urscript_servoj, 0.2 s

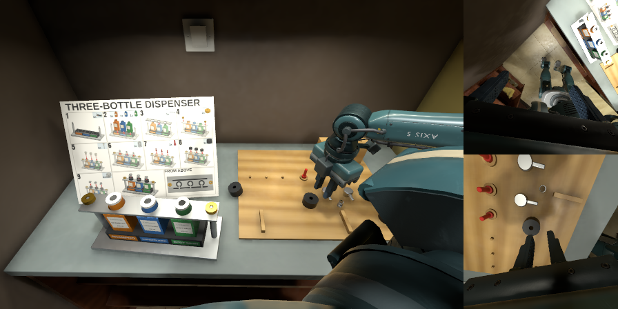R joints 86 107 -103 123 -98 75 -62, 262 -461 98, 0 1 -100, -98 18 0, 24. L joints -10 141 48 90 -36 110 -142, 331 253 542, 0 0 -100, 0 -100 0, 110. Torso joints 461. Base. Head -35 41. Camera 98 -48 547, 61 -43 -66, -58 -82 0
servoj([1.4974, 1.8591, -1.8015, 2.1515, -1.7147, 1.3055, -1.0777]) # right
rq_move(200) # right
servoj([-0.1776, 2.4552, 0.8445, 1.5693, -0.6218, 1.9284, -2.4762]) # left
rq_move(0) # left
set_torso([0.461])
set_base([0.000, 0.000, 0.0000])
set_head([-0.6136, 0.7211])

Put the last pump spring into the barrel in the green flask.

servoj([1.4949, 1.9361, -1.8486, 2.0478, -1.7109, 1.2547, -1.2772]) # right
servoj([-0.1780, 2.4566, 0.8446, 1.5666, -0.6220, 1.9296, -2.4777]) # left
set_base([0.000, 0.000, -0.0001])
set_head([-0.6113, 0.7200])
